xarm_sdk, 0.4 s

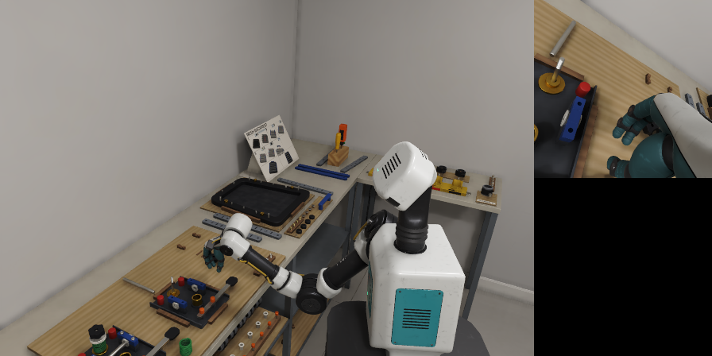R 553 -335 901, 0 0 -100, 82 -57 0, 21, tips 15 29 124, 24 65 125, 6 65 126, -10 40 66, -21 39 60. Base. Camera 234 792 1773, 12 -90 -42, -99 -14 2
arm.set_servo_cartesian([553.5, -334.7, 901.1, -179.9, 0.2, 55.1])
arm.set_gripper_position(185)
arm.move_thumb(15.2, 28.8, 124.4)
arm.move_index(23.9, 64.8, 125.2)
arm.move_middle(6.4, 64.6, 125.7)
arm.move_ring(-9.9, 39.8, 65.7)
arm.move_little(-21.5, 38.8, 59.5)
base.move(0.0, 0.0, 0.0)

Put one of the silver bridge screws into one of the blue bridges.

arm.set_servo_cartesian([553.6, -334.4, 901.4, -179.9, 0.2, 55.1])
arm.move_thumb(15.2, 29.2, 124.6)
arm.move_index(23.9, 64.3, 125.7)
arm.move_middle(6.4, 64.5, 125.8)
arm.move_ring(-9.9, 39.9, 65.9)
arm.move_little(-21.3, 38.8, 59.5)
base.move(-22.0, 24.3, -11.3)
